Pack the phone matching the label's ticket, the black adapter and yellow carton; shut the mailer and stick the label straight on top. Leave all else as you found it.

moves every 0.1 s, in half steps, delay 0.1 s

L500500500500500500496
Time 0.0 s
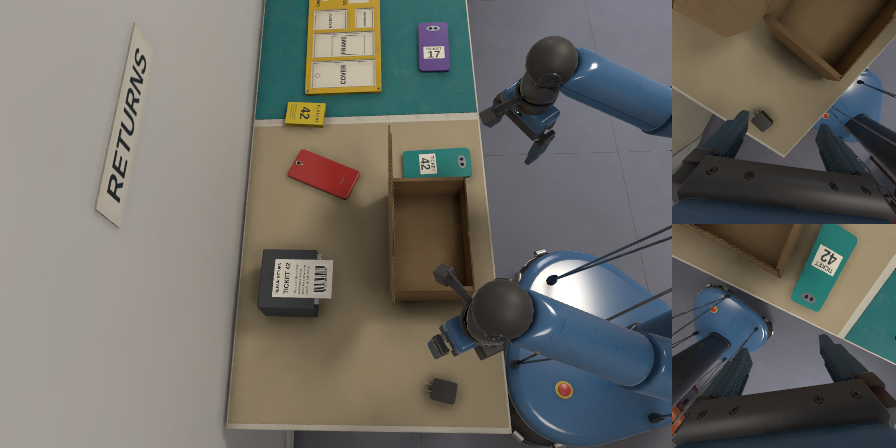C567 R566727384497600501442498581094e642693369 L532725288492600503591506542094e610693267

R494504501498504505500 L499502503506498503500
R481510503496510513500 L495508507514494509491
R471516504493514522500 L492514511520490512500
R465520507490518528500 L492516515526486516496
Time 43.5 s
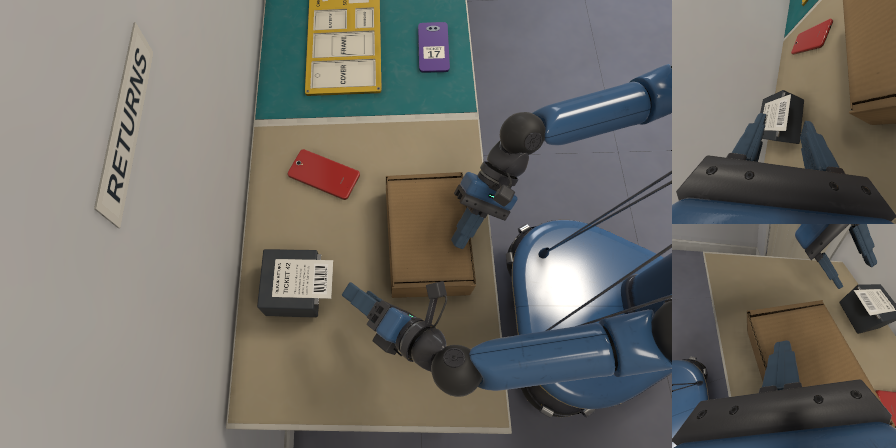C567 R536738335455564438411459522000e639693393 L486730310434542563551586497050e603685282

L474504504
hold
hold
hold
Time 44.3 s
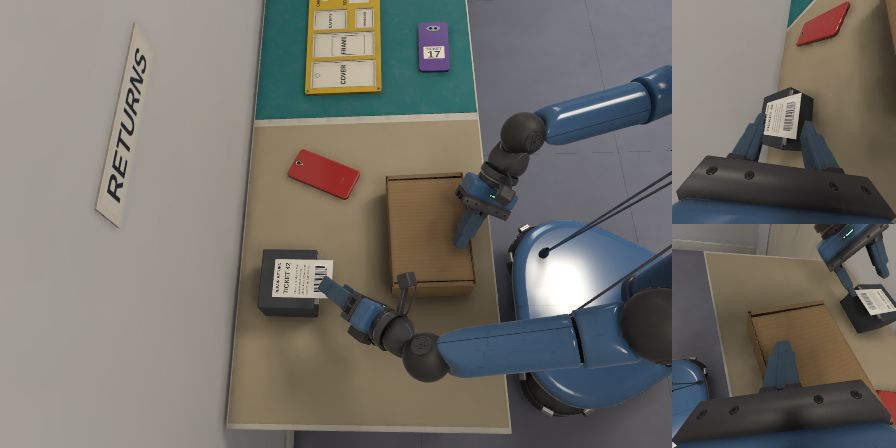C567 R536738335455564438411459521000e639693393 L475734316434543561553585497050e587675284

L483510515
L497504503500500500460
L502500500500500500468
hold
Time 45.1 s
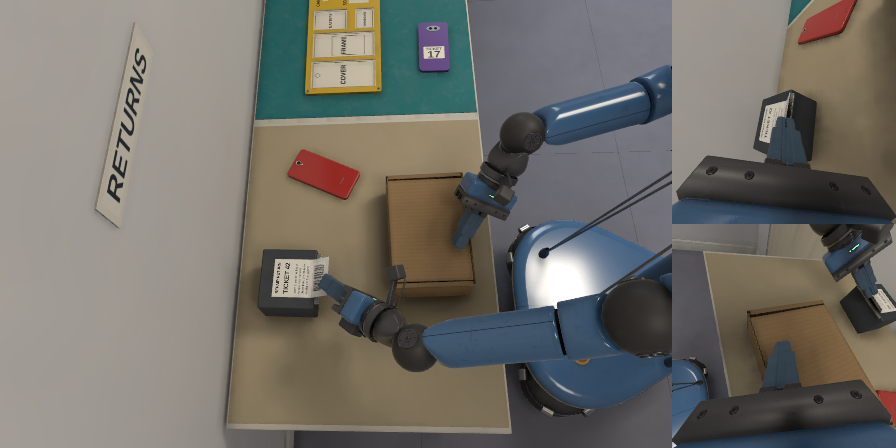C567 R536738335455564438411459522000e639693393 L473736318433543561553585498000e582672285

R488444526494506493500 L496444501
R478452553490512486500 L509426504500500502500
R468470578486520479500 L529420509501500504500
R462480590484524475500 L560448524500498510500
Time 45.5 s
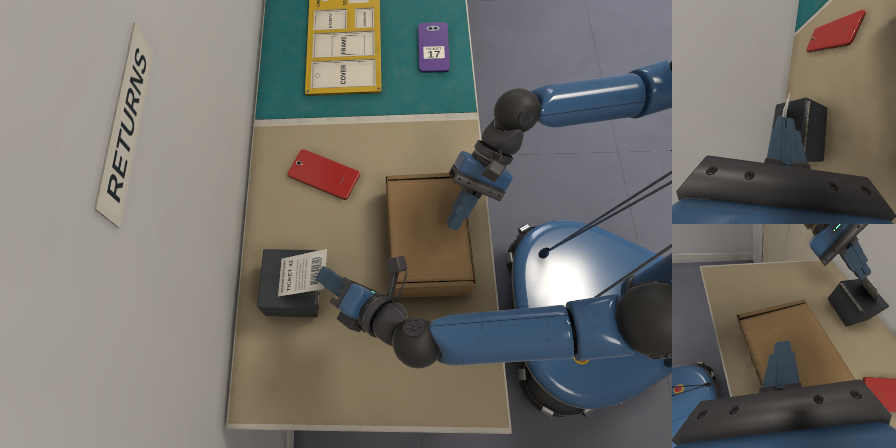C567 R532729343456564438410468530000e638693393 L474724318433543561552585498000e589677285

R461484590482524476500 L585484537500498516500
R460484588484524475500 L597506544500498518500
R463486583486522477500 L597510542502498518500
R471488567487518483500 L599512541503498520500
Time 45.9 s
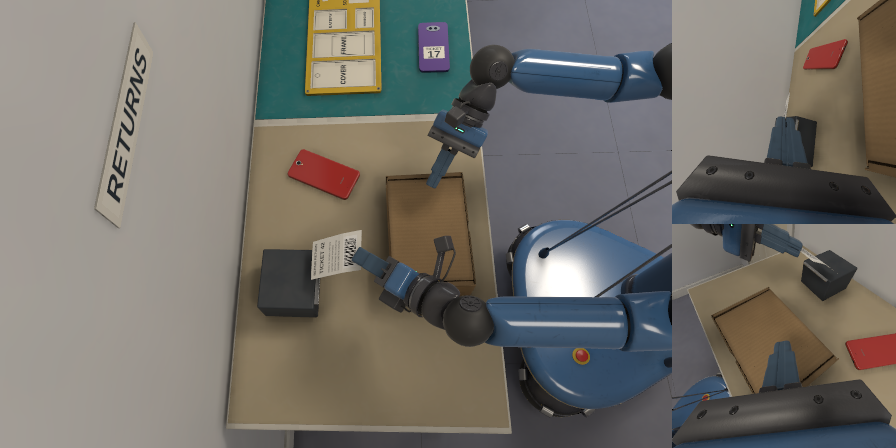C567 R524725363457564437414490549000e630693395 L492720326428535559543590498000e611688287

R479490547491512488500 L601512541501498520500
R489494523496506493500 L601512541500498518500
R498498507 L601512541500498518500
R500500500 L599512541500498518500
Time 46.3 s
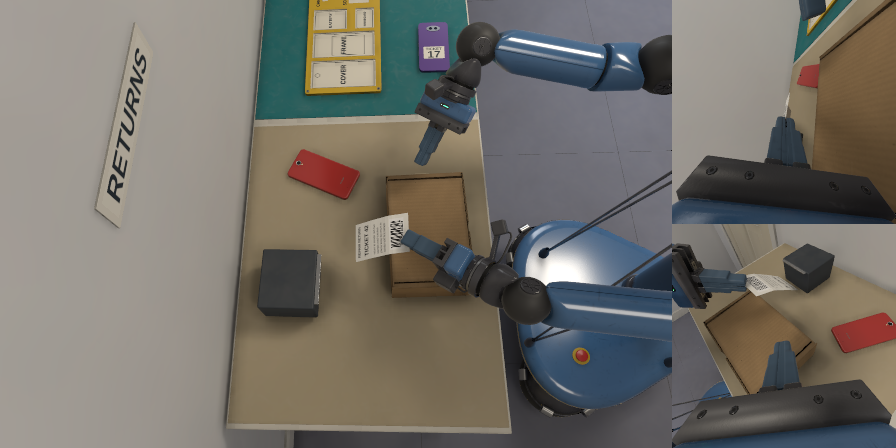C567 R520724372457564436417500556000e624691397 L514723335422525558530595499000e634693287

L592512537502498518500
L573510529501498514500
L550506520500498508500
L526502512
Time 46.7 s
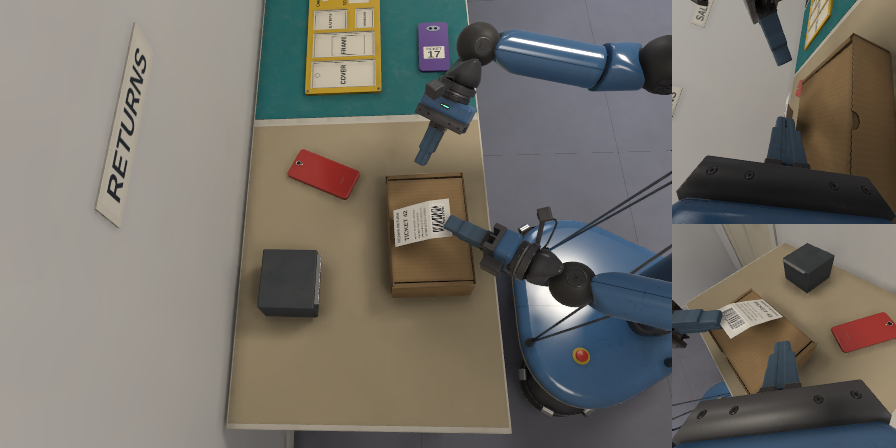C567 R520724372457564437417500556000e624691397 L532725342419515556519598500000e651693283

L507502504500500502500
L500500500
hold
hold
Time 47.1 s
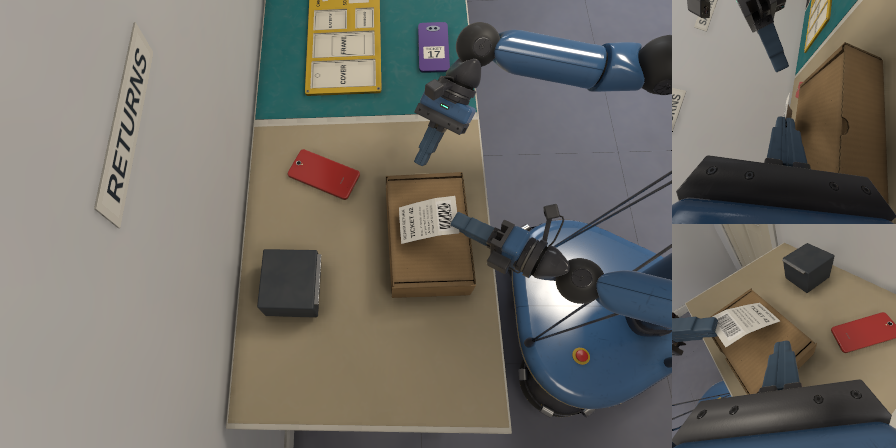C567 R520724372457564437417500556000e624691397 L534725343418514556517598501000e653693282

hold
R502498500
hold
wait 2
R496506476 L502518501500500498500
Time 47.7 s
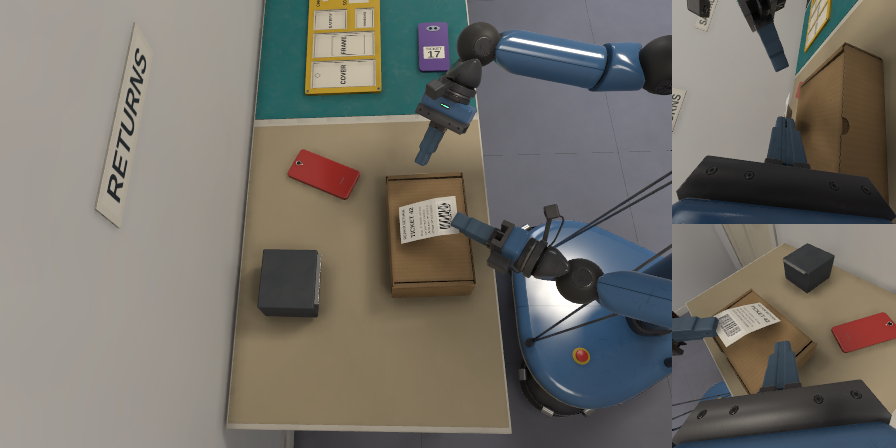C567 R520724372457564437417500556000e624691397 L534725343418514556517598501000e653693282

R489512449 L506536501501502494500
R485516432 L508540500501502485500
R483518422 L508536500501500477500
R482520418 L508528500501500477500
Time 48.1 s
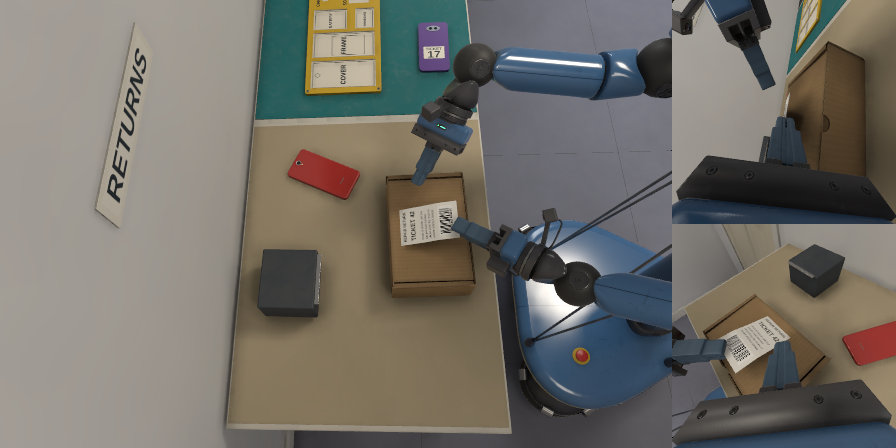C567 R518727360457564437417500556000e623691395 L535732343420520557525597500000e652693282

R484522419 L506520499500500482500
R487528437 L502510500
R491538457
R495538479 L500498500500500498500
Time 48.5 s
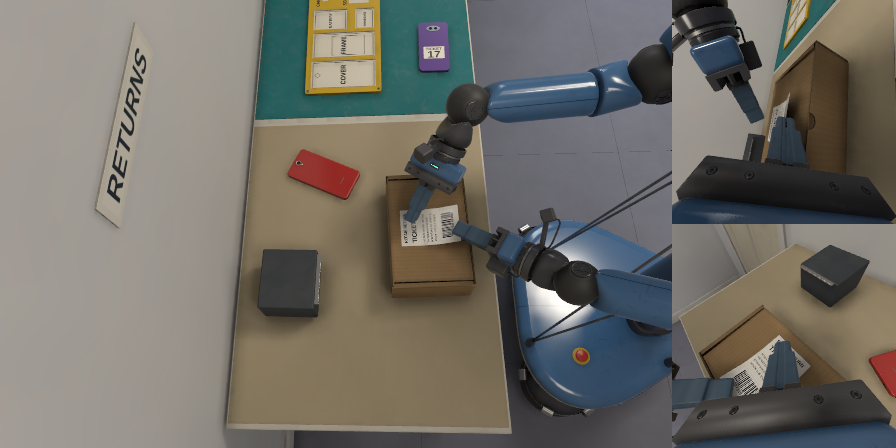C567 R514733345457564437417500556000e619690392 L536736343423529557535594500000e652693282

R496532493500502500500 L500494500500500498512
R500520500
L500498500
hold
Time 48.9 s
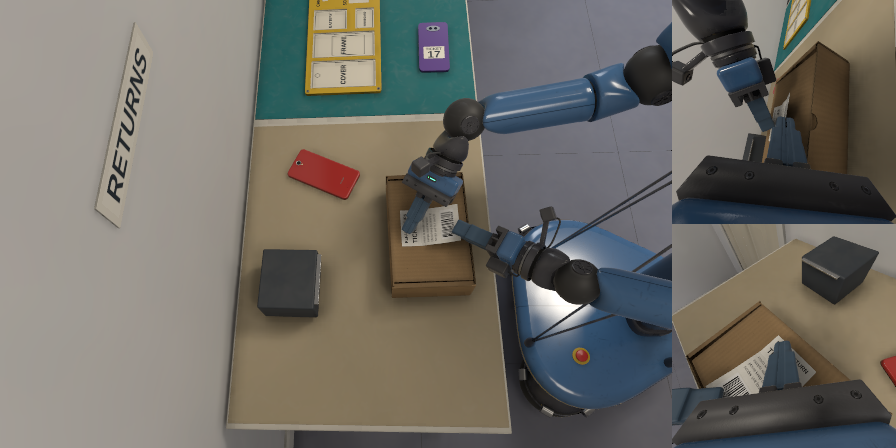C567 R513738343456564437418500557000e617690391 L536735343423530557536593500005e652693282

R502506500
hold
L501500498
L519490485
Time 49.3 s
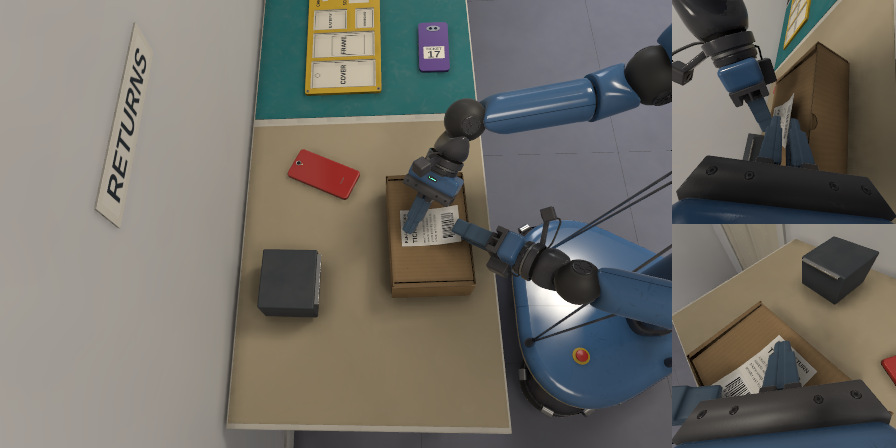C567 R513738343456564437418500557000e617690391 L536735343423530557536593500012e652693282

R504504501 L539480466500500500520
R525496502 L552468444
R546488501 L552456427500500502539
R545494499 L551450422
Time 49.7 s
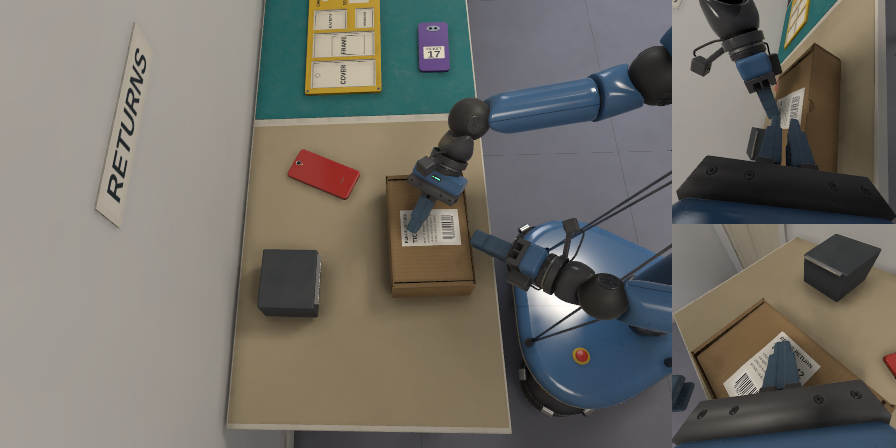C567 R517737343457564437418500557000e620690391 L545730333423530557536593500013e662691280

R537512501 L549450424500500500540
R540506503 L540458438500500500527
R548490503 L526472456
R544496502 L513486476
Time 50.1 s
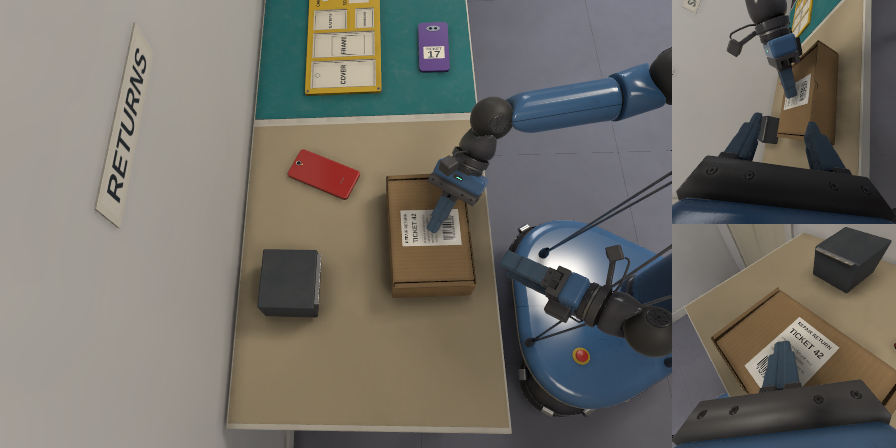C567 R526737343457565437418500557000e629692392 L555720318423530557536593500060e677686287

R535510500500500500510 L504494491
R519492501500500500506
R506460509500498500518
R500446533
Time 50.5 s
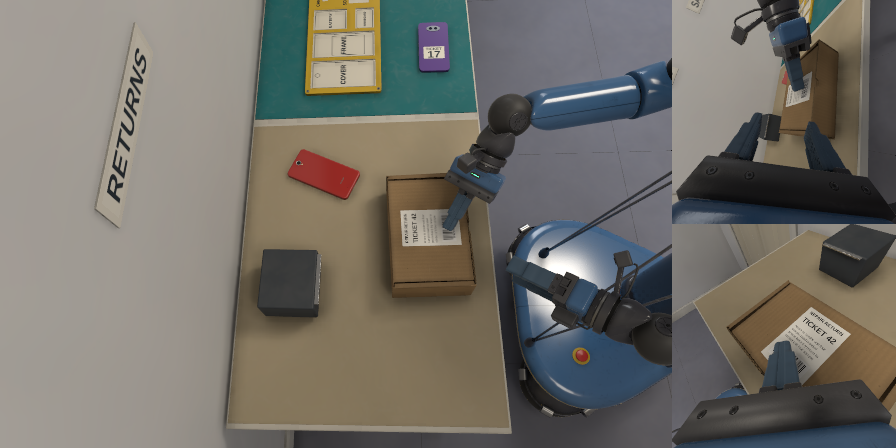C567 R533735344456564437418500557000e637693393 L556719316423529557536593500060e679685290

R500446560500500500536
R500452574
R499458581498500500540
R497460579500500500540
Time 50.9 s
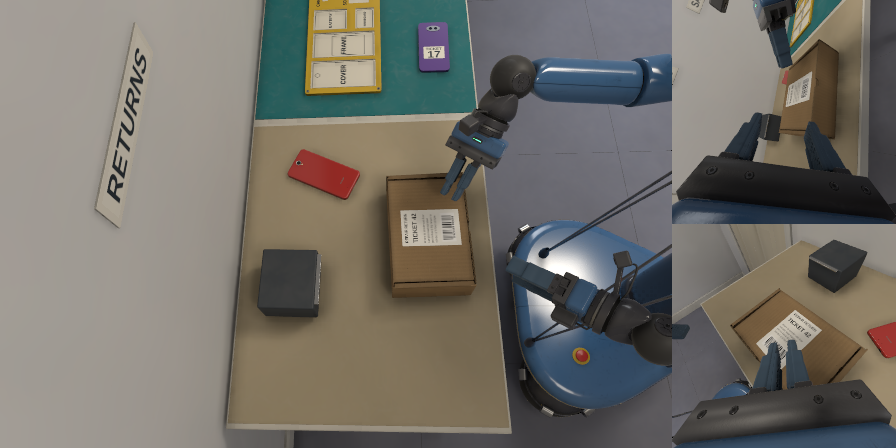C567 R533724357457564437417500556020e638693394 L556719316423529557536593500060e679685290

R498464575500500500533
R498472558
R498480542
R499490521
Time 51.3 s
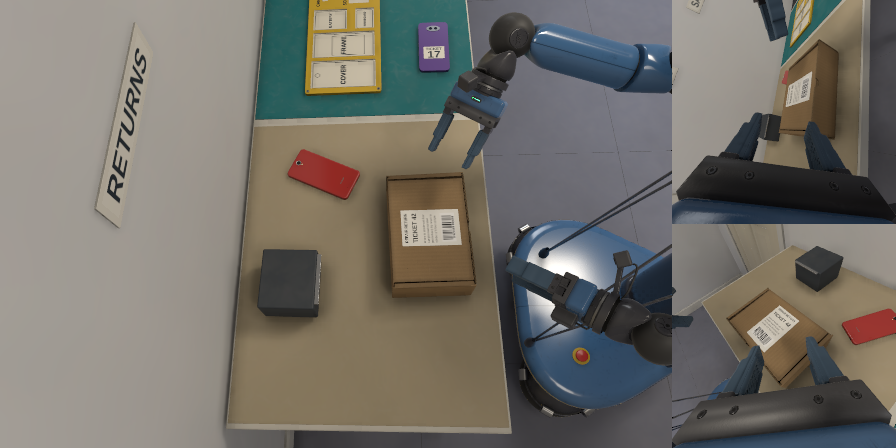C567 R533717371457564437417500556060e636693395 L556719316423529557536593500060e679685290

R499496506
hold
hold
hold
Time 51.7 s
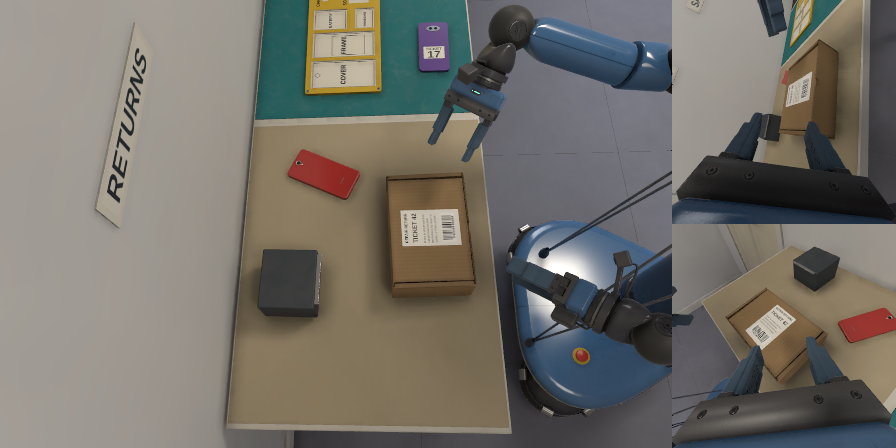C567 R533716373457564437417500556060e635693396 L556719316423529557536593500060e679685290

hold
hold
hold
hold
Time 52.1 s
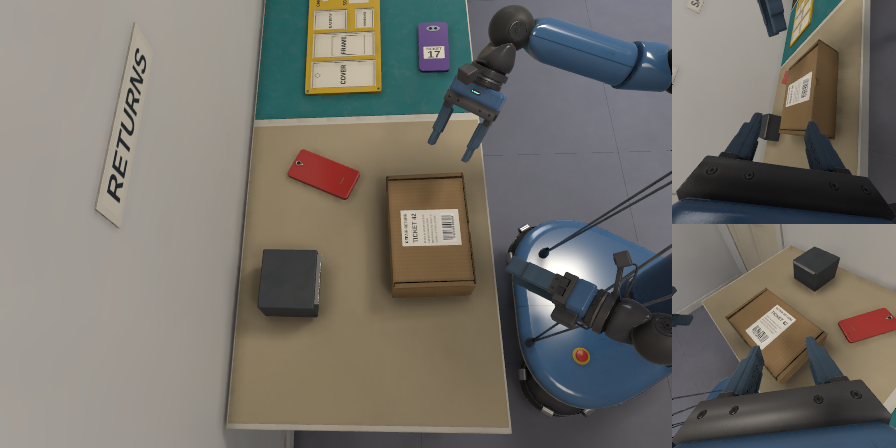C567 R533716373457564437417500556060e635693396 L556719316423529557536593500060e679685290

done
